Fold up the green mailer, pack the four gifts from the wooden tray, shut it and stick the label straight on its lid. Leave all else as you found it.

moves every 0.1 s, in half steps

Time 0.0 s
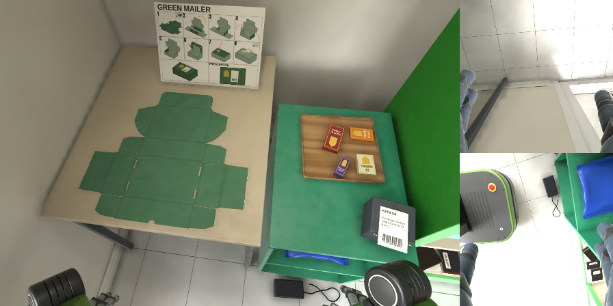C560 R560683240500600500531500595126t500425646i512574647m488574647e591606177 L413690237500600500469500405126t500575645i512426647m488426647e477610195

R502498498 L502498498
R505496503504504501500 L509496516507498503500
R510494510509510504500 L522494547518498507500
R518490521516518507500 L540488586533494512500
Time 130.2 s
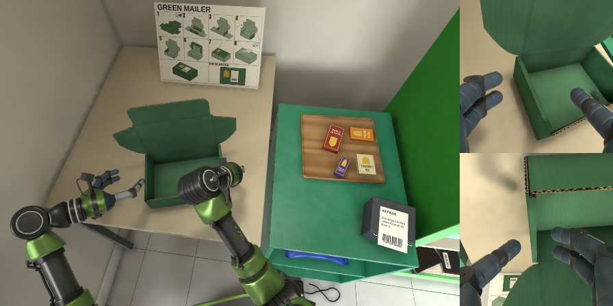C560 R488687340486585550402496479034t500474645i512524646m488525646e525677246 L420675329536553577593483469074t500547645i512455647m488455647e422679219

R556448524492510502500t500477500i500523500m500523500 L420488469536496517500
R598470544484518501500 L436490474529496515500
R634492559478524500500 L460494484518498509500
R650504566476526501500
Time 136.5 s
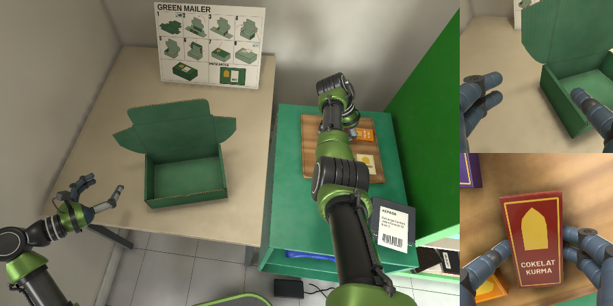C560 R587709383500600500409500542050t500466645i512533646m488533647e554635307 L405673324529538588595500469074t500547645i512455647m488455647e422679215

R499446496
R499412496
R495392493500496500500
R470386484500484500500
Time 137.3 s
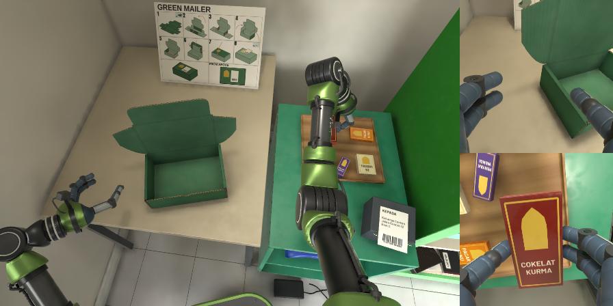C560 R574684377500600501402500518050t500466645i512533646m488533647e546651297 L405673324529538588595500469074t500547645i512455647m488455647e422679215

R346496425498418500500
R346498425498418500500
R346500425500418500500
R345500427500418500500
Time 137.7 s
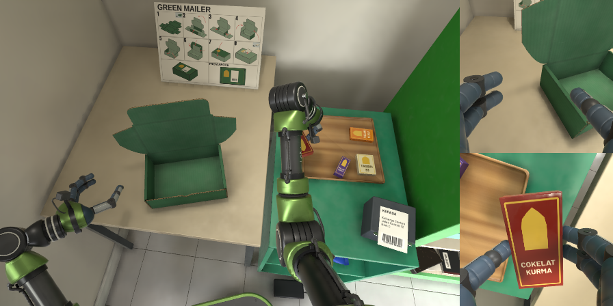C560 R545683363500600500406500466050t500466645i512533646m488533647e535664281 L405673324529538588595500469074t500547645i512455647m488455647e422679215

R346500425500418500500
R347498427498418500500
R347500427498418500500
R344500435498418502500
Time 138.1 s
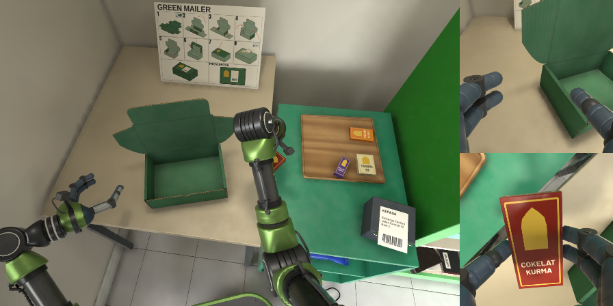C560 R519684351501600500432501427050t500466645i512533646m488533647e528671268 L405673324529538588595500469074t500547645i512455647m488455647e422679215

R340502446498416502500
R336502467500416502500
R334504484500416502500
R333506499500418502500
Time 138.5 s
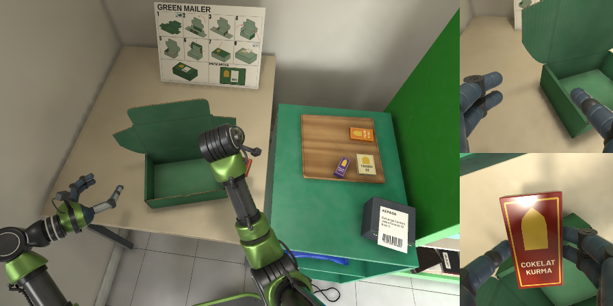C560 R492684346501600500474500404050t500466645i512533646m488533647e522672262 L405673324529538588595500469074t500547645i512455647m488455647e422679215

R336512504498422502500
R360530506498434502500
R395552505500450502500
R437568502500468502500
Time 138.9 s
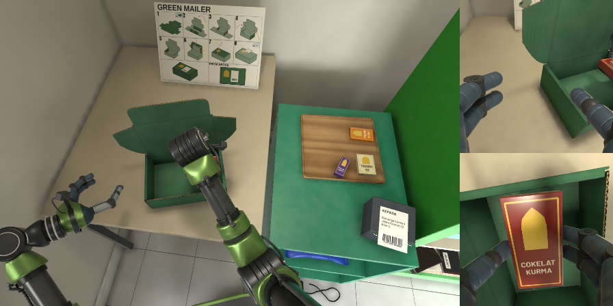C560 R470690347501600500510500401050t500466645i512533646m488533647e515670264 L405673324529538588595500469074t500547645i512455647m488455647e422679215

R467576500
R488578500501494504500
R498578498
R502568500
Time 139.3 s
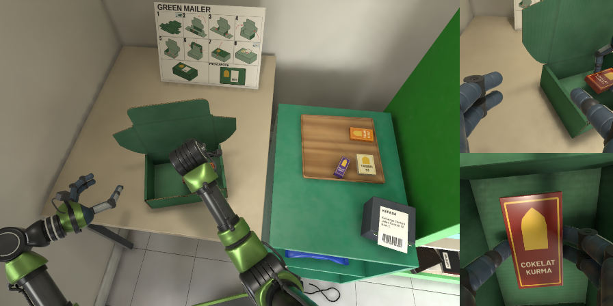C560 R467703347500600500515500401050t500466645i512533646m488533647e516672261 L405673324529538588595500469074t500547645i512455647m488455647e422679215

R502556500t500511498i500490498m500490498
R502534500t500504500i500497500m500497500
R502516498t500499500i500501500m500501500
Rt500498500i500502500m500502500
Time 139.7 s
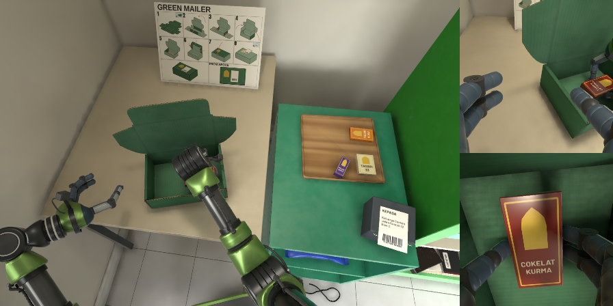C560 R467709347500600500515500401052t500465645i512534647m488534647e517672260 L405673324529538588595500469074t500547645i512455647m488455647e422679215

Rt500497500i500503500m500503500
R502498500t500496500i500504500m500504500
Rt500495500i500505500m500505500
hold
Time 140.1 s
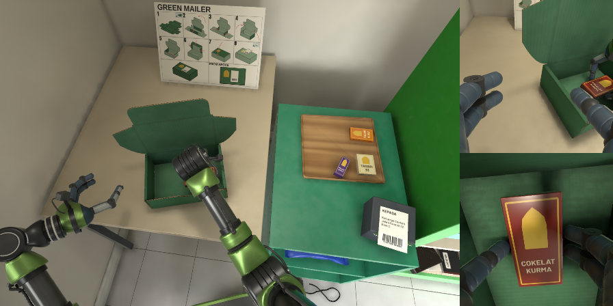C560 R467709347500600500515500401061t500460645i512538647m488539647e517673259 L405673324529538588595500469074t500547645i512455647m488455647e422679215

hold
hold
Rt500499500
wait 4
R502500500
hold
hold
R502476500
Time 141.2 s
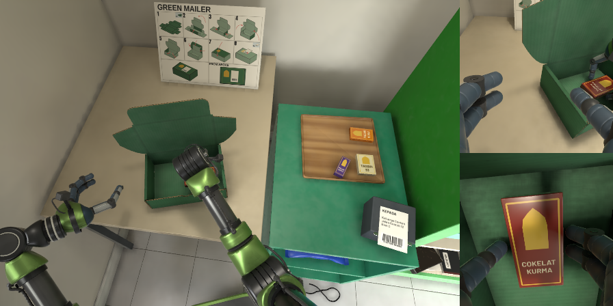C560 R467709347500600500515500401065t500459645i512540647m488540647e517673259 L405673324529538588595500469074t500547645i512455647m488455647e422679215

R502448500
R504416499
R510398498500502500500t500497500i500503500m500503500
R536396499500512502500
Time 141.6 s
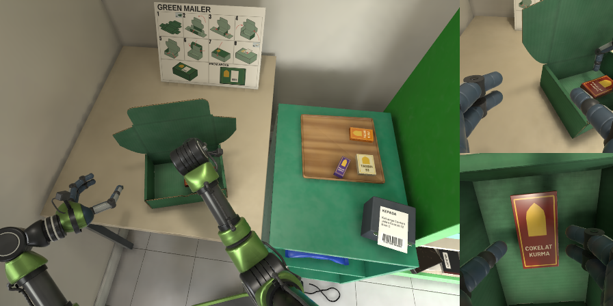C560 R468700347500600500515500401065t500458645i512540647m488540647e516671262 L405673324529538588595500469074t500547645i512455647m488455647e422679215

R571406500503526504500
R613436502505542507500
R646466503507554507500
R662488504508560509500
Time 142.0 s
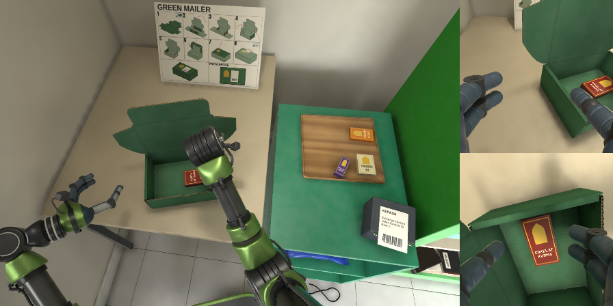C560 R480686348497600503499503400070t500456645i512543647m488543647e520672262 L405673324529538588595500469074t500547645i512455647m488455647e422679215

R668498503510562508500
R668502503510562508500
R668502503510562508500
R668500503510562508500
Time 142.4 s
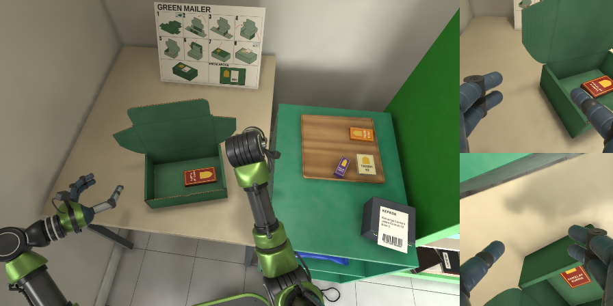C560 R510686349493599511460507409070t500456645i512543647m488543647e529676256 L405673324529538588595500469074t500547645i512455647m488455647e422679215

R666500503510562508500
R666502503510562508500
R666500503510562508500
R666502503510562508500
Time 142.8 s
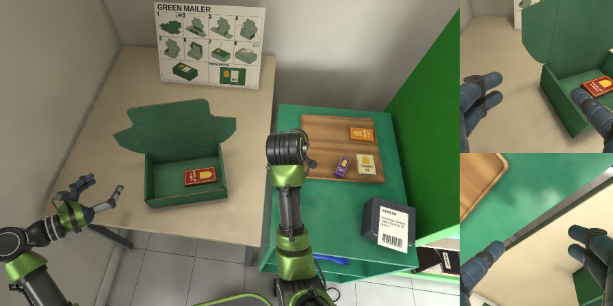C560 R538686350492598519430508429070t500456645i512543647m488543647e536677253 L405673324529538588595500469074t500547645i512455647m488455647e422679215

R666500503509562506500
R666502503507562507500
R666500503510562508500
R666500505510562508500
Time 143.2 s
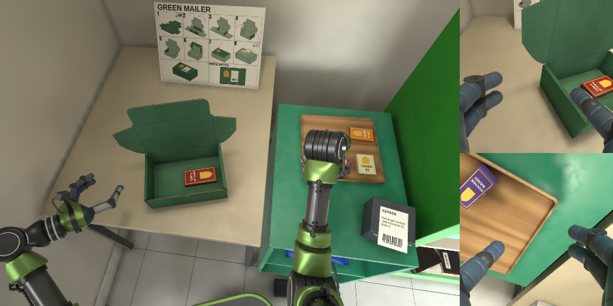C560 R565686351495597525409507458070t500456645i512543647m488543647e541676255 L405673324529538588595500469074t500547645i512455647m488455647e422679215

R666500503510562508500
R664500504510562508500
R662500504510560508500
R644500504507554507500
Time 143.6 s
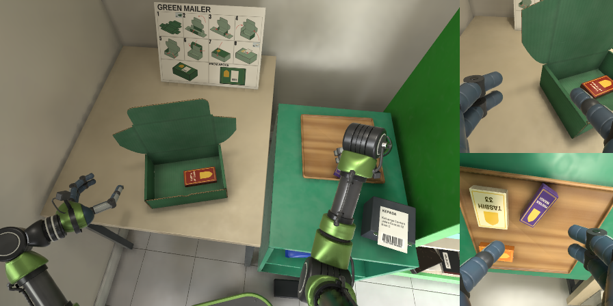C560 R590686352499595531401503488070t500456645i512543647m488543647e549674261 L405673324529538588595500469074t500547645i512455647m488455647e422679215

R619498503507544505500
R573498500504528501500
R535498499502514500500
hold
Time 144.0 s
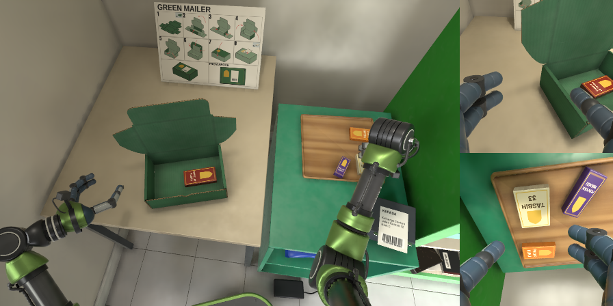C560 R609687353504594534401500512070t500456645i512543647m488543647e555671266 L405673324529538588595500469074t500547645i512455647m488455647e422679215

R500498498
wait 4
R498498498
hold
R498498498
hold
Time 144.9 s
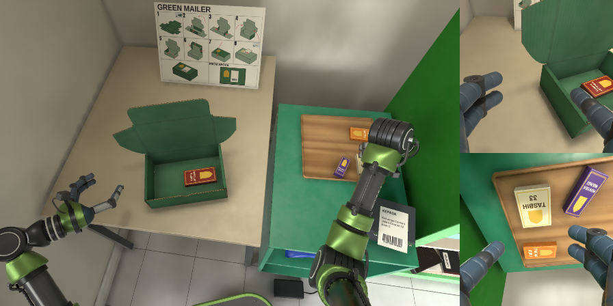C560 R609686353505594534401500513070t500456645i512543647m488543647e555671266 L405673324529538588595500469074t500547645i512455647m488455647e422679215

hold
R499520496492500502500t500501500
R498544492484500503500
R498570490474498503500
R498582490472498504500
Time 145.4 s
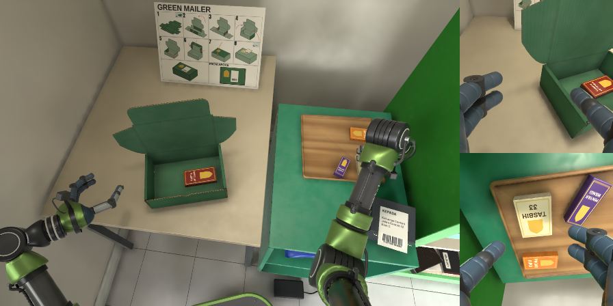C560 R608692352503596527401500513069t500456645i512543647m488543647e555670266 L405673324529538588595500469074t500547645i512455647m488455647e422679215

R498580492478498502500
R499568494
R499552496
R500540498
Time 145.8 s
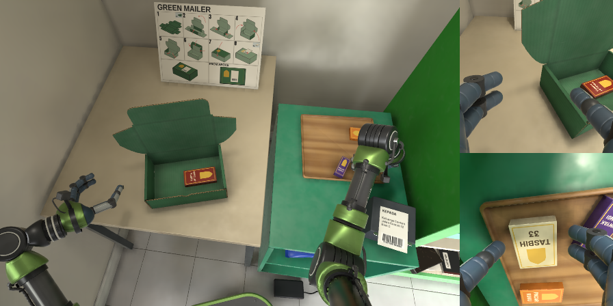C560 R608705351502598517401500512069t500456645i512543647m488543647e555670267 L405673324529538588595500469074t500547645i512455647m488455647e422679215

R500524498
hold
hold
Rt500504500i500496500m500496500
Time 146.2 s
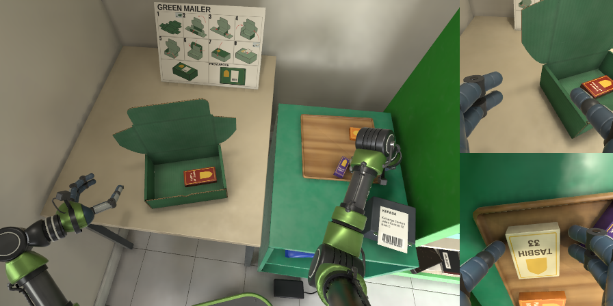C560 R608708351502598517401500512069t500456645i512543647m488543647e555671266 L405673324529538588595500469074t500547645i512455647m488455647e422679215

Rt500505500i500495500m500495500
Rt500505500
Rt500505500i500495500m500495500
Rt500505500i500495500m500495500
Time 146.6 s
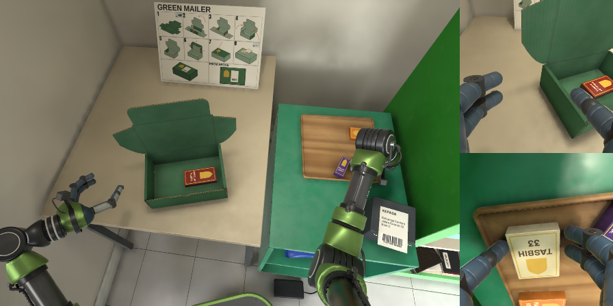C560 R608708351502598518401500512061t500461645i512538647m488539647e555671266 L405673324529538588595500469074t500547645i512455647m488455647e422679215

Rt500505500i500495500m500495500
Rt500505500i500495500m500495500
Rt500500501i500499500m500495500
Rt500503499i500498499m500497499
Rt500510498i500493499m500494499
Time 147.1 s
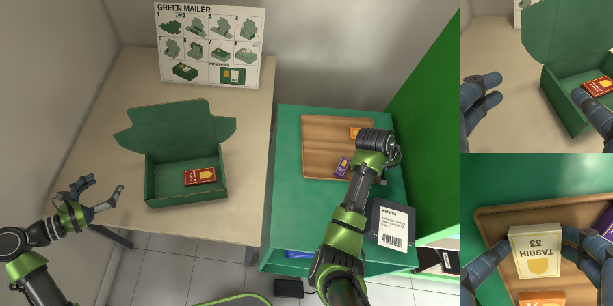C560 R608708351502598518401500512053t500464646i512534647m488534647e555671266 L405673324529538588595500469074t500547645i512455647m488455647e422679215

Rt500516496i500489498m500490498
Rt500516496i500488498m500488498
Rt500516497i500487498m500487498
Rt500515497
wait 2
